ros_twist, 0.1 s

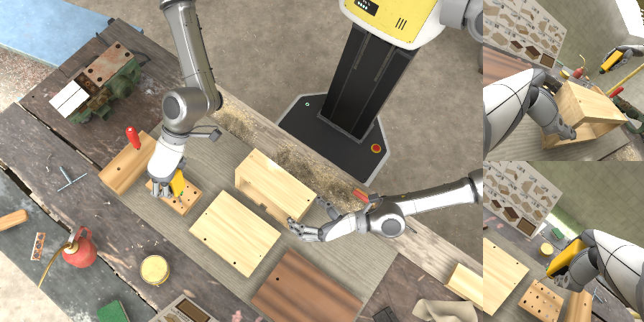R 795 -167 1050, 1 2 -100, 100 9 1, 35, tips 14 25 134, 26 76 136, 7 77 135, -11 46 61. L 605 123 910, -4 -95 -32, -100 4 0, 83, tips 10 1 134, 26 -98 136, 7 -99 135, -11 -99 131. Base. Camera 999 182 2055, -33 -23 -92, -61 79 2

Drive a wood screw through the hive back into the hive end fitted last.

right_twist: {linear: {x: -0.064, y: 0.085, z: 0.208}, angular: {x: 0.00, y: 0.00, z: 0.00}}
right_gripper: {position: 0.021}
right_thumb: {thumb_x: 0.000, thumb_y: 0.000, thumb_z: 0.000}
right_index: {index_x: 0.000, index_y: 0.000, index_z: 0.000}
right_middle: {middle_x: 0.000, middle_y: 0.000, middle_z: 0.000}
right_ring: {ring_x: 0.000, ring_y: 0.000, ring_z: 0.000}
left_twist: {linear: {x: 0.000, y: 0.000, z: 0.000}, angular: {x: 0.00, y: 0.00, z: 0.00}}
left_gripper: {position: 0.069}
left_thumb: {thumb_x: 0.000, thumb_y: 0.000, thumb_z: 0.000}
left_index: {index_x: 0.000, index_y: 0.000, index_z: 0.000}
left_middle: {middle_x: 0.000, middle_y: 0.000, middle_z: 0.000}
left_ring: {ring_x: 0.000, ring_y: 0.000, ring_z: 0.000}
cmd_vel: {linear: {x: 0.000, y: 0.000}, angular: {z: 0.00}}
